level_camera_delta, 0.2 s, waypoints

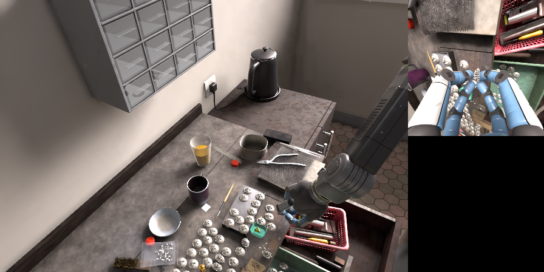R 168 692 430, -35 90 26, 10 31 -95, 14, tips 0 -17 146, 15 1 145, 0 13 145, -13 0 145. Camera 1515, -7 66 75, 99 10 0

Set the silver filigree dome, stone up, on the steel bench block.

R487480506500500500498t500502499i498498500m500499500r500500500
